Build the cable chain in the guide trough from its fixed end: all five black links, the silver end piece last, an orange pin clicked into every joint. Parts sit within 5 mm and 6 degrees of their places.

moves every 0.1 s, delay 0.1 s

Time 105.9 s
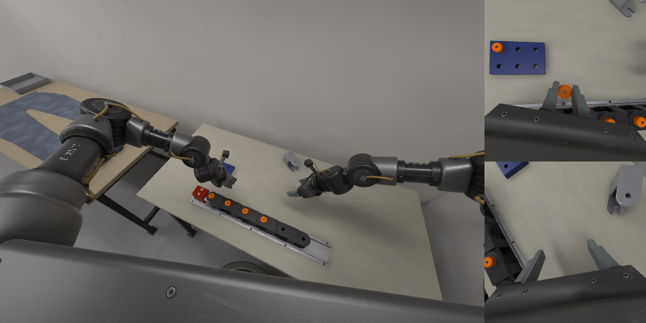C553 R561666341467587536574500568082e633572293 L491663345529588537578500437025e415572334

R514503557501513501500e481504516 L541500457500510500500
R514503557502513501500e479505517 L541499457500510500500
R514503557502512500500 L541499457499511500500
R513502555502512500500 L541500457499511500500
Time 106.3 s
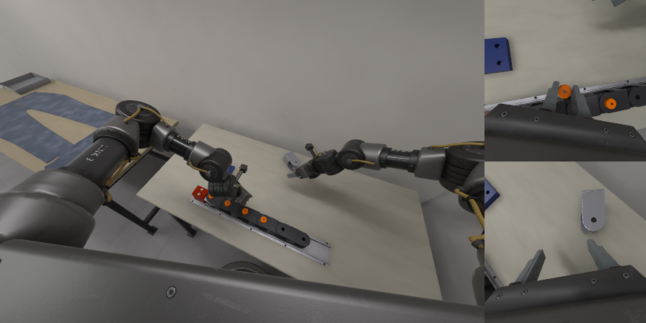C553 R566667364472586542584501554082e625574299 L507663328534588533568500427025e433575336

R512502551502511500500 L541500457500510500500
R509502539502509500500 L541500457500510500500
R506501525501506500500 L540500457500510500500
R504501511 L538503459500510500500
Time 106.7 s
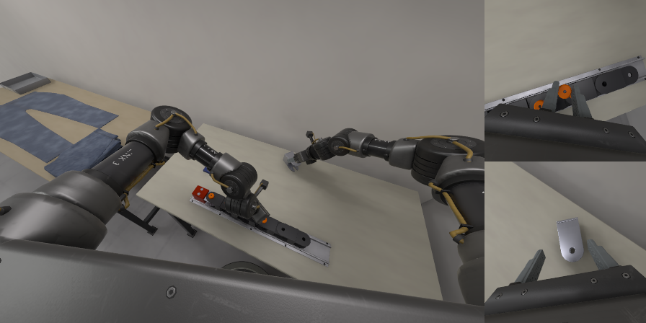C553 R571668384478585548591501541082e615576306 L523663310539588527557500418025e454578333

R502500503 L534506463500509500500
L525510473500507500500
L515512482500505500500e516509491
L506510493
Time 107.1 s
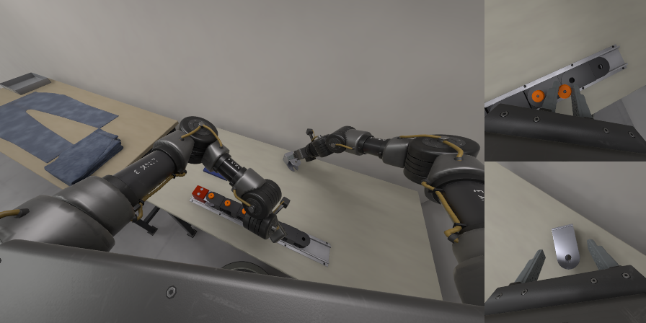C553 R572668387479585548592501539082e613577307 L537666296541588522546500411025e470582328

L502506498
hold
hold
hold
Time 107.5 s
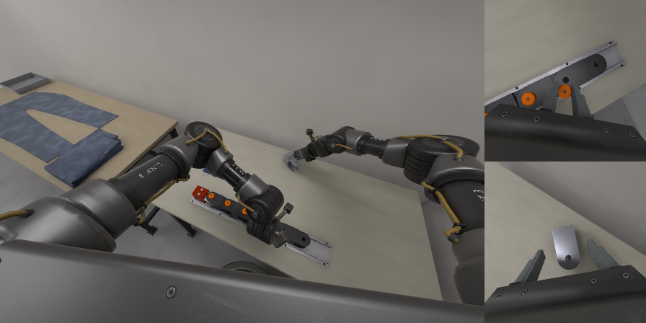C553 R572668387479585548592500539082e613577307 L539669294542588521545500410025e472584326

L505500503
L510501505
L513502506
L511502505
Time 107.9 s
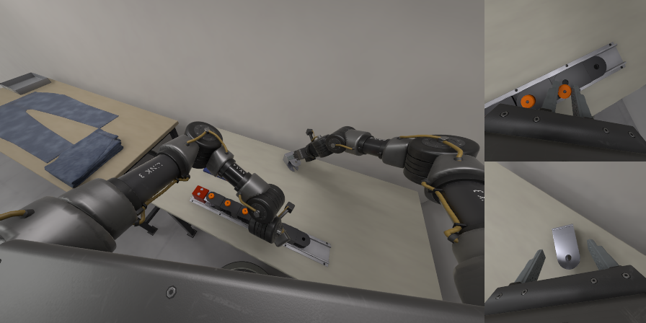C553 R572668387479585548592500539082e613577307 L541669295542588521545500411025e473584326

L507502504
L503504501
L500506500
L499508500
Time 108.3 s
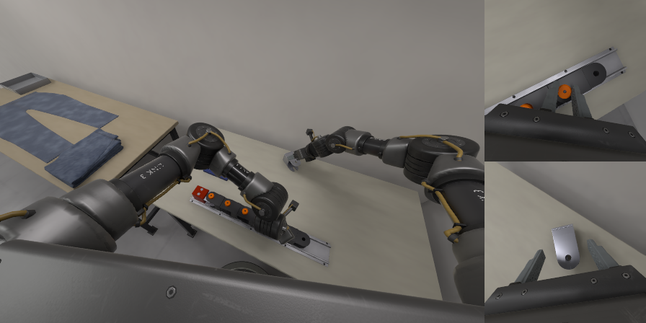C553 R572668387479585548592500539082e613577307 L544670297542588521545500411025e474585325

L499509500
L499510500
L499511500
L499511500
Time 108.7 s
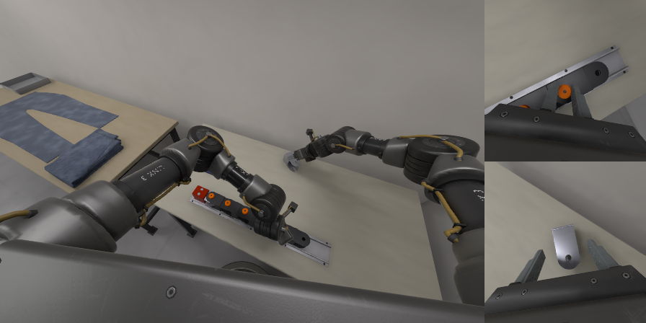C553 R572668387479585548592500539082e613577307 L544673297542588521545500411025e473587325

L499510500
hold
hold
R499507505 L501504500
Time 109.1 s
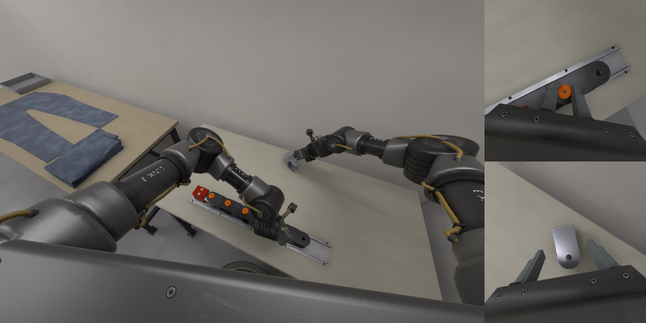C553 R572668387479585548592500539082e613577307 L544674297543588522545500411025e473588325

R497516510 L502501500
R493527515 L503500500
R492534519 L502500500500500500514
R492531518
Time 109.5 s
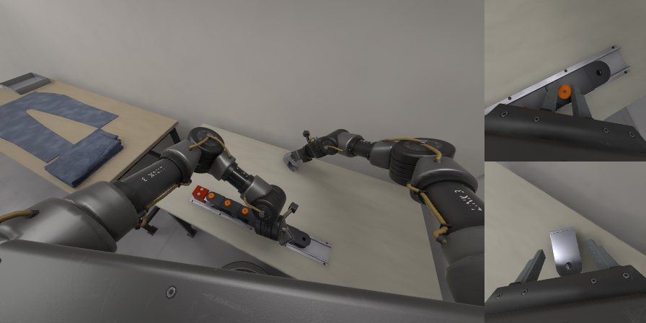C553 R570676391479585548592501539082e607581309 L545674297542588521545500410025e473588324

R494523513
R496513508
R498507503
R500502502
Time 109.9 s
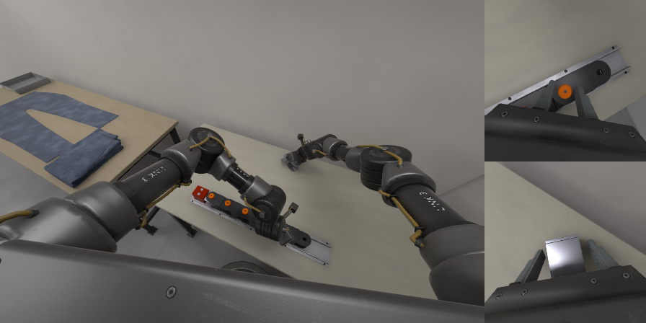C553 R568684396479585548592501539082e594590311 L545674297542588521545500411039e474588324

hold
hold
R500500500500499500460
R500500499500499500460
R500500499500500500460
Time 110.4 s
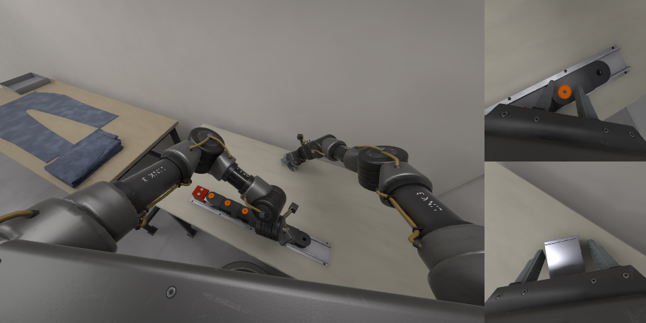C553 R568685397479585548592500539082e593591311 L545674297542588521545500411039e474588324

R500499500501500500463
hold
R500500500500500500500
hold
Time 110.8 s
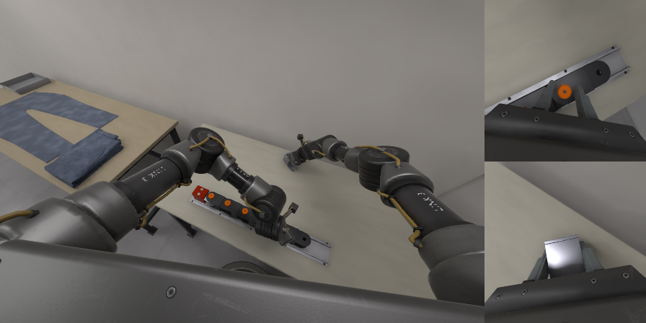C553 R568685396479585549592500539052e593591311 L545674297542588521545500411039e474588324

hold
hold
hold
R500492500 L500492500
R500483500 L498484502
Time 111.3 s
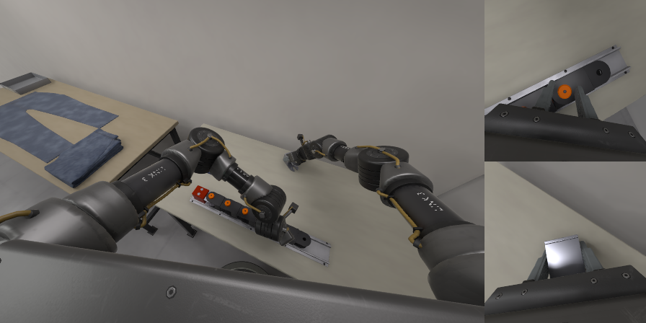C553 R568685396479585548592500539052e593591311 L545674297542588521545500411039e474588324

R500466500 L488477511500497500500
R501456498500502500500 L476476522500493500500
R502457491500508500500 L466481532500490500500
R504468481500515500500 L460490538500490500500
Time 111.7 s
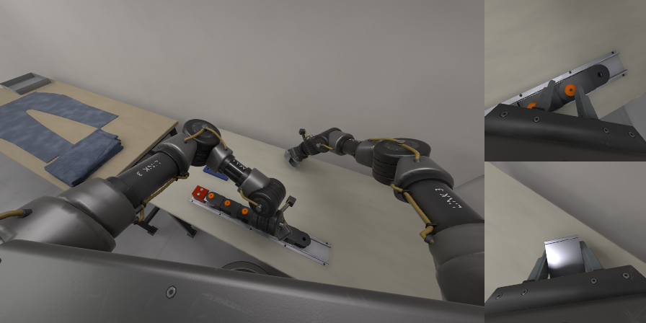C553 R568674396480585549592500538052e600582311 L540666301541588523548500413039e470582328

R506480473500519500500 L457496541500490500500
R508487468500521500500 L457499542500490500500e450490513
R508493464500521500500 L457500541500490500500
R509496463500520500500e514498492 L457500541500490500500
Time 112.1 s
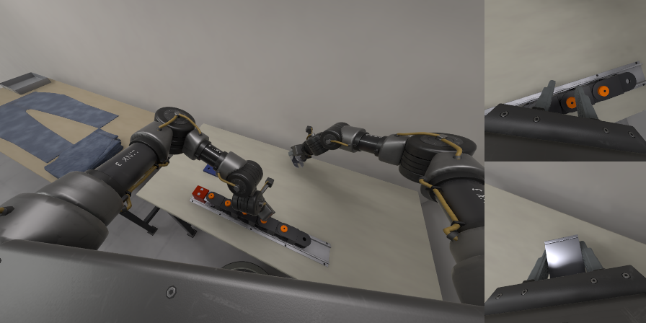C553 R571664387492585552599500515052e613576307 L524663317538588529560500420039e452577334

R509499463499520500500 L457500541500490500500
R508500463499521500500 L457500541500490500500
R508501462499521500500 L457500541500490500500
R508501462500521500500 L456500542500490500500
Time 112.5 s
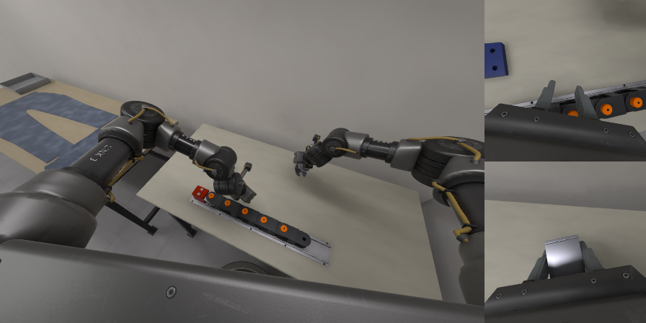C553 R574663372507585552599500487052e618577304 L507663333533588533571500429039e432575336

R509501462500521500500 L457500541501490500500e458491495
R509500462500521500500 L457500541501490500500
R508500462499520500500e486498509 L457499541500490500500
R507501461499521500500e481490515 L456500541500490500500
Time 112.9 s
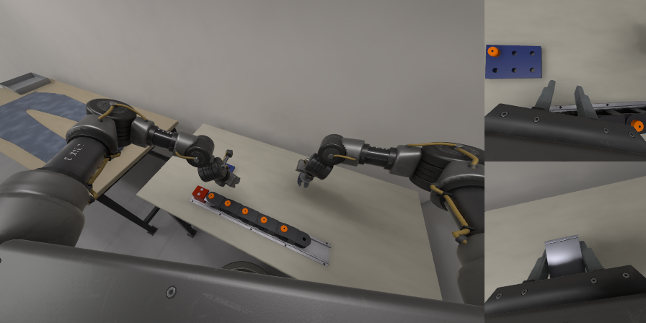C553 R578663357521585549592501460052e617580303 L490663350528588538580500440039e415572333

R508500462499521499500e476484519 L456500541500490499500
R508500462499521499500e471478521 L456501541501490499500
R508500461499521499500e467472523 L458503542501490500500
R509500460499522499500e465471522 L462508543501490501500
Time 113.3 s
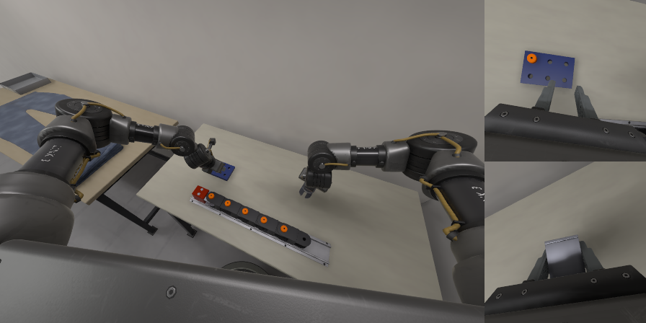C553 R581663342533585541577501436052e610574309 L472664367524588541587499452039e402569330

R509500460499521499500e467477518 L470518541500490500500
R509499460499521499500e470482514 L479525537500491500500
R509500460499521499500e475488511 L490525526500493500500
R509500460499522500500e475489508 L498518515501496500500
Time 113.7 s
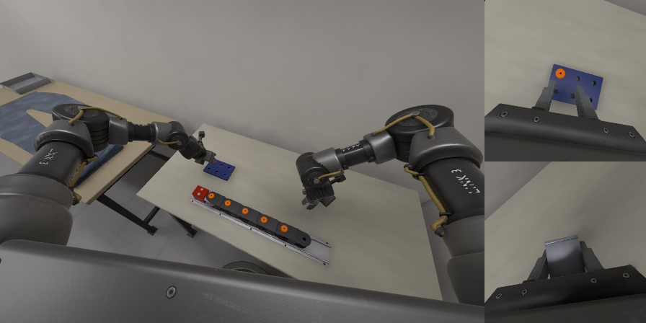C553 R584663326543585530556501417052e597565317 L459670383518588544593500464039e401573329

R508500459500522500500e475489508 L502510505501498500500
R507499459499521500500e475487507 L501503501
R507499458499521499500e478491506
R507499459499521499500e489498503
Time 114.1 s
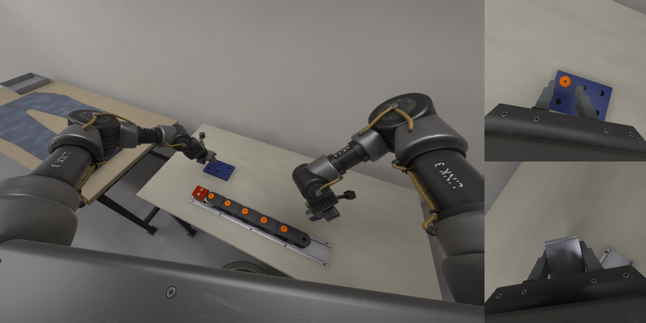C553 R587663311550585517530501405052e588560320 L459675387516588545595500467039e404577329

R507499460499521500500e500505499
R507501460499521500500e506509498
R506502460499521500500e506511497
R505503460500521500500e508511497
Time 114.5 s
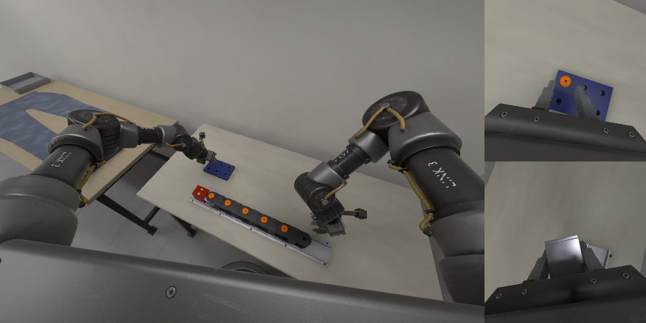C553 R590662295552585501502500400052e586561320 L459675387516588545595500467039e404576329

R504506460500521500500e510514496
R502510463500520500500
R500520471499519500500
R497529481499517500500e515530490
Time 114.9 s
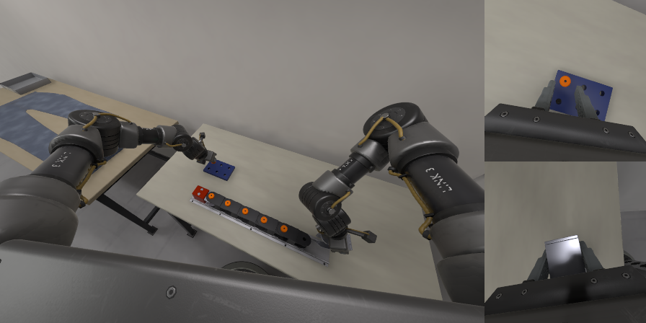C553 R591665279551585487474501404052e590567319 L459675387516588546595500467039e404577329

R495535491500511500500
R494534498
R494527502
R495518502
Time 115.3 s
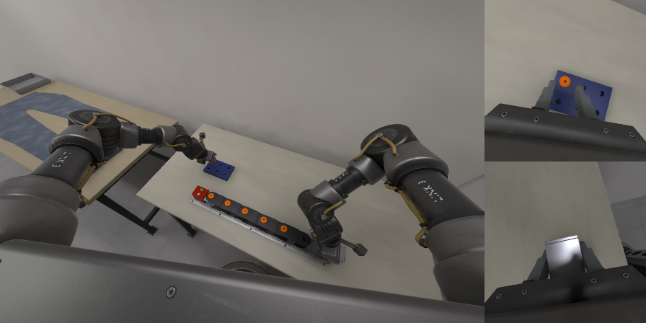C553 R590678274548585478458500409052e593579315 L459675387516588546595500467039e404577329

R497510501
R499506501
hold
R500501500
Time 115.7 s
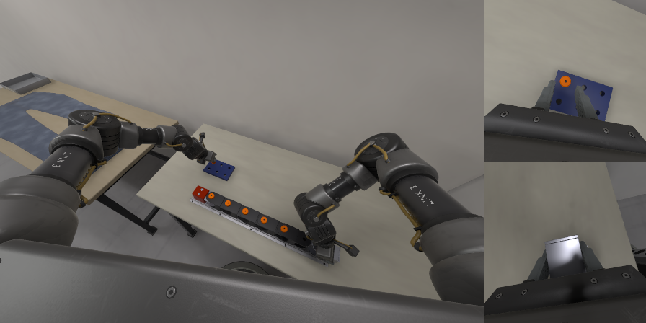C553 R589684275548585478458500409052e592584314 L459675387516588546595500467039e404577329

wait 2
R499501500
R497501501
R495501501500501500500
R494501502
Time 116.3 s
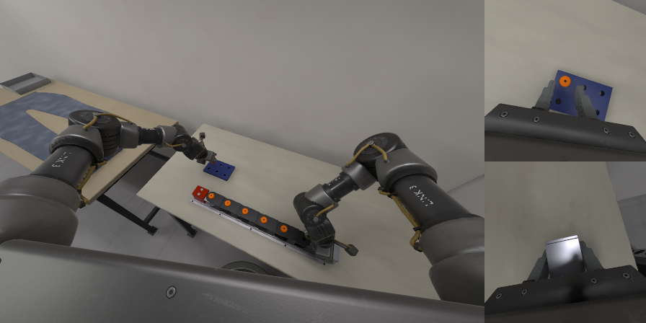C553 R588684275548585478459500409052e591584314 L459675387516588546595500467039e404577329

R494501503
R494501503
R493501503
R493501503
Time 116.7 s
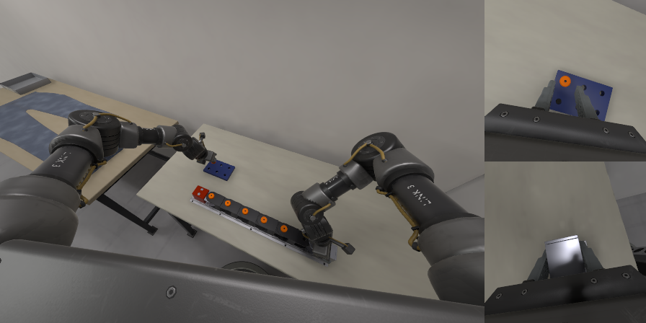C553 R586684276548585478458500409052e590584315 L459675387516588546595500467039e404577329

R494501503
R494501502
R494501502
R494501503
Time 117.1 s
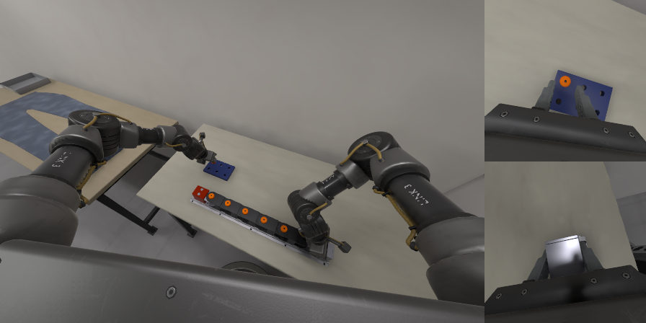C553 R583684277548585478458500409052e588584315 L459675387516588546595500467039e404577329

R494501503
R494501503
R494501503
R494501503
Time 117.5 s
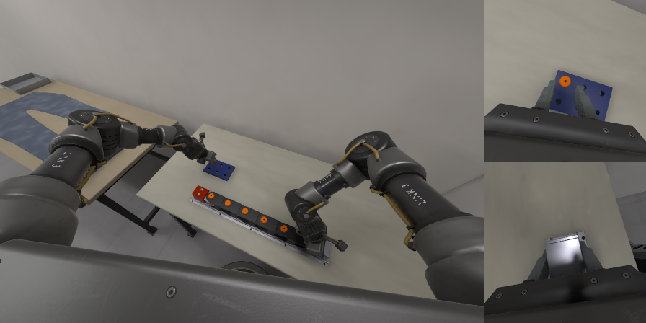C553 R581684278548585478458500409052e586584316 L459675387516588546595500467039e404577329

R493501503
R493501502
R494501502
R494501503
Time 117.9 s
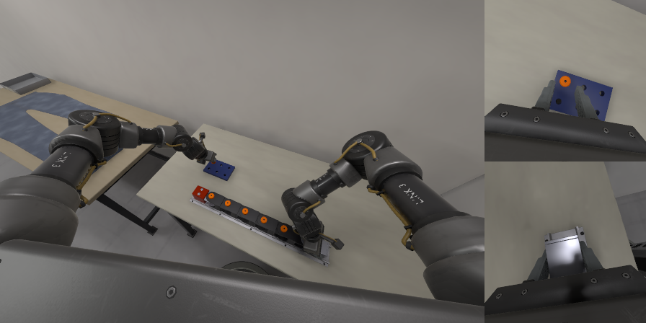C553 R579684279548585478458500409052e584584316 L459675387516588546595500467039e404577329

R494501503
R494501503
R494501503
R494501503
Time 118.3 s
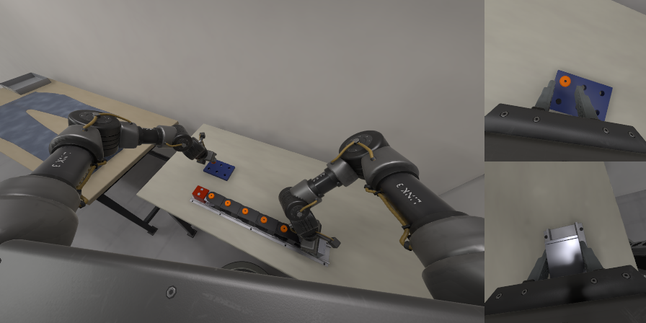C553 R576684280548585478458500409052e582584317 L459675387516588546595500467039e404577329

R495501502
hold
hold
hold
R499501500500500501522 L501504502
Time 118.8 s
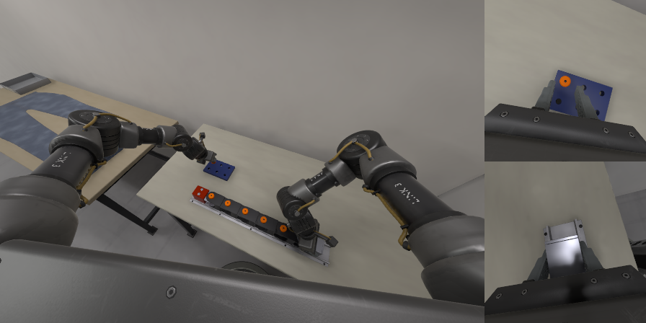C553 R575684281548585478458500409052e580584317 L459675387516588546595500467039e404577329

R500500500 L502509505
L503516508
R500500500500500500500 L504520510
L503519508
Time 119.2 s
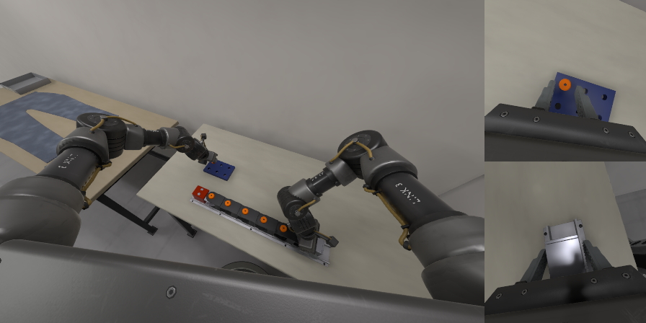C553 R575684281548585478458500409074e581584317 L460679390516588545595500467039e407579329

L503513507
L501508504
L501504502
hold
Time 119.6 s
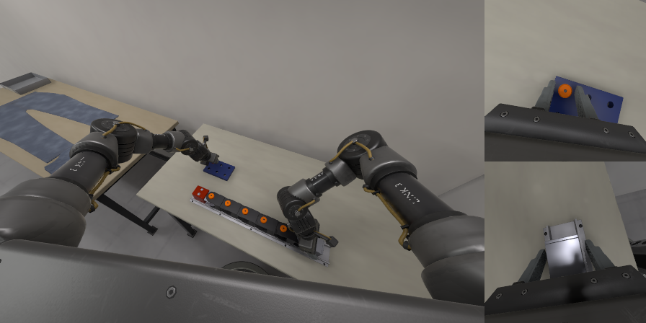C553 R575684281548585478458500409074e581584317 L461685392516588545595500467039e412584329

hold
L500500500500500500474
hold
hold
hold
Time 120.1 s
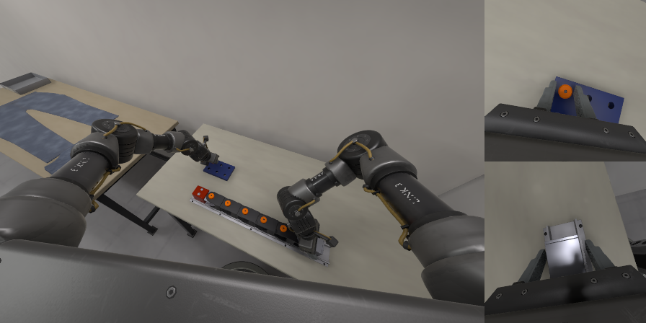C553 R575684281548585478458500409074e581584317 L461685392516588546595500467028e412584329

hold
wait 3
R500492500 L500492500
R500482500e500484505 L502483499500501500500
R502467501e503472507 L512472493500504500500
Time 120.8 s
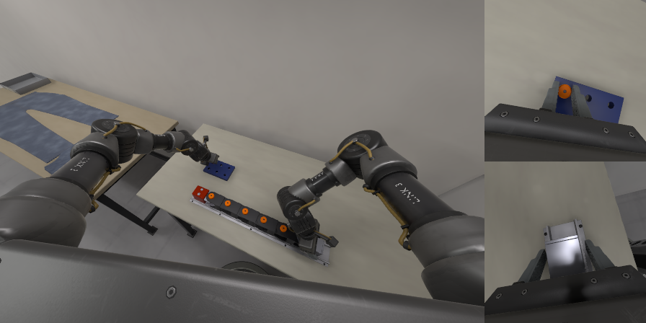C553 R575683281548585478458500409074e581583317 L461684392516588545595500467024e411584329

R506457503e505459509 L525467486500509500500
R521458511e520454505 L540472479500512500500
R536468519e535456499 L550483473499513500500
R547482526 L554492470499512501500
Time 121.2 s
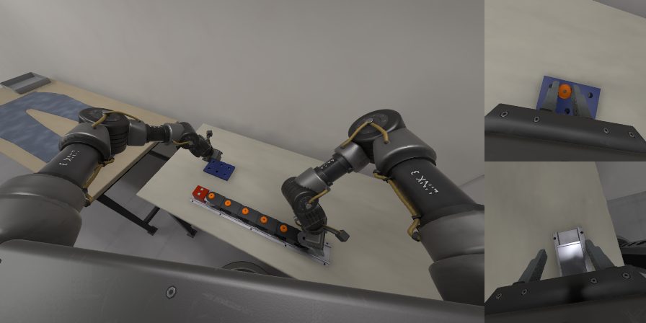C553 R579668283548585478458500409074e585568320 L470672388521587544591500458024e411576332

R552492529 L555494469500513501500
R553497530 L553495466500513500500e527498506
R551499529 L550495463500513499500e526499505
R548499528 L547495461500512499500e527500504
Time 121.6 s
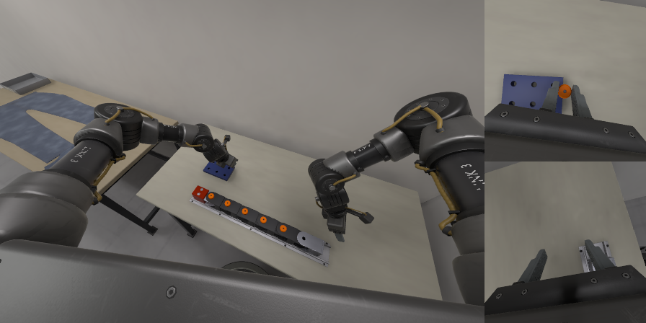C553 R597663294547585477458499409074e602558315 L490670375527588539582500443024e420575334

R546499526e532494483 L546496458500512500500e529502503
R536499521 L545496457500513500500e530502502
R524500513 L544497455500513500500e530503501
R511500506 L541496454500513500500e532502500
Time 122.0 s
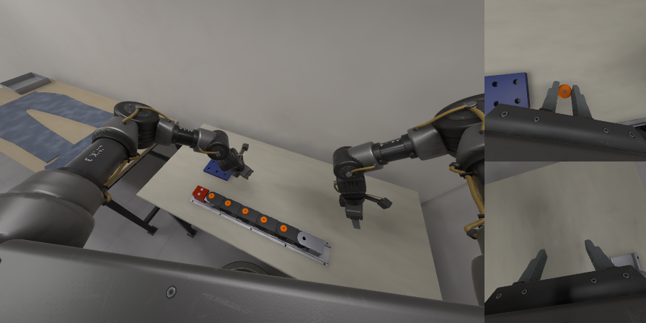C553 R616663304547585477457499409074e615555309 L510668359534588534571500429024e431575335

R503500502 L538496452499513500500
L536496451499513500500
L536496450500512500500
L536496448500512500500
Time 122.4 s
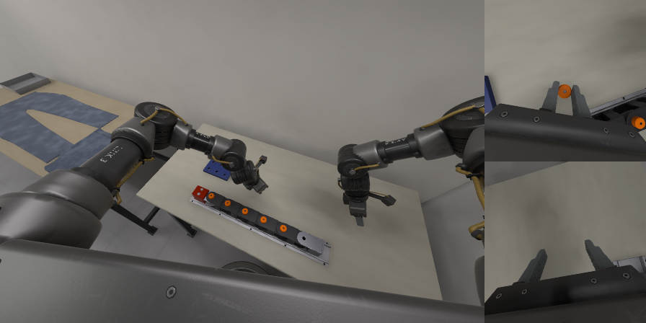C553 R619663306548585477458500409074e617554308 L525666340539588527557500418024e444576335

L534497448500513500500
L532497447500513500500
L531497446500513500500e539502490
R499499500 L530496446500512500500e542501487
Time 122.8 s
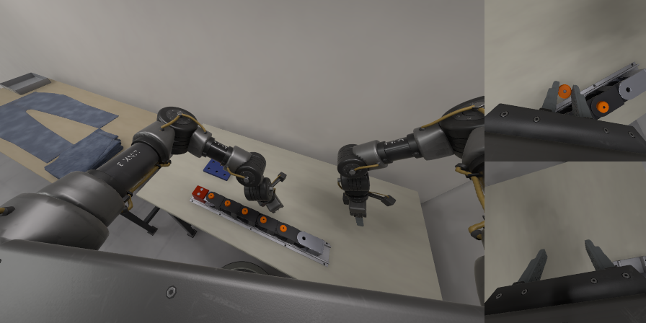C553 R618663306548585478458500409074e616554308 L539665319543588520542500409024e458578332

L530497447499512500500
L529500448499512500500
L528503452500511500500e532516481
L520508464500509500500e520522483
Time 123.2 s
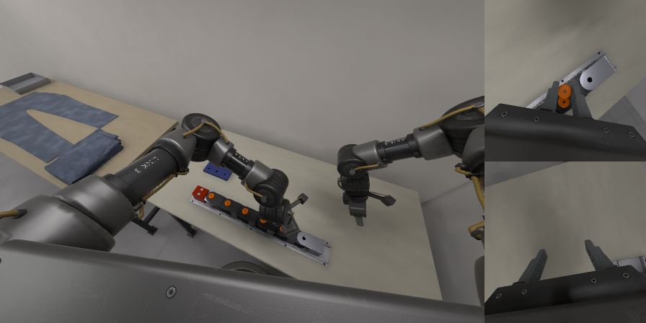C553 R618663306548585478458500409074e616554308 L551664298546588512526500403024e474579327

L513511477500506500500e510520488
L505510489500504500500e503513493
L501506496e500507497
Le499502500
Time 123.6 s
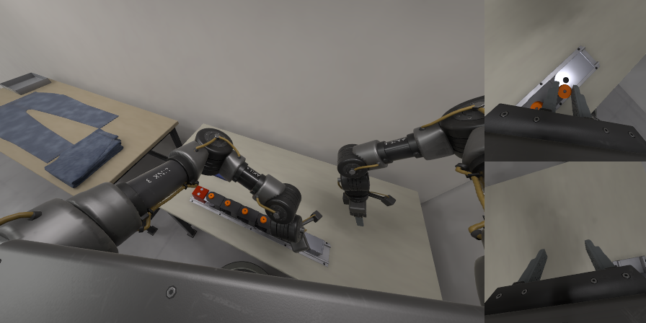C553 R618663306548585478458500409074e616554308 L558668287547588508516500401024e480587321

L500501500
hold
hold
hold
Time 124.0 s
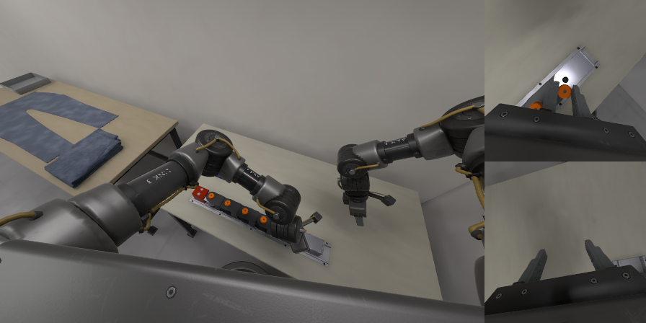C553 R618663306548585478458500409074e616554308 L558669287547588508516500401024e480587321

L506501501e500508497
L512502502e501514493
L515502502e504511493
L514502502
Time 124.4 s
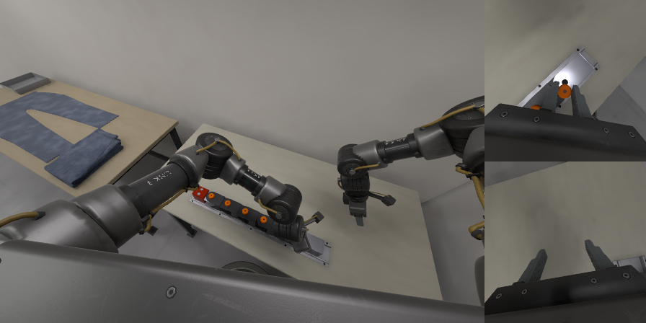C553 R618663306548585478458500409074e617554308 L560669287547588507516500401024e480590320

L509502501
L503504501
L500506500
L499508500
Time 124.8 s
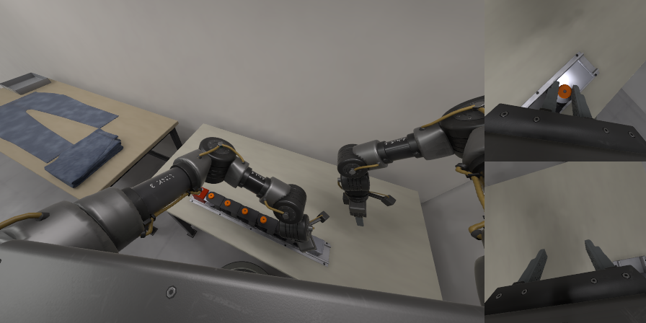C553 R618663306548585478458500409074e616554308 L564670288547588507516500401024e482591318

L499509500
L499510500
L499511500500500500500
L499512500e495513496
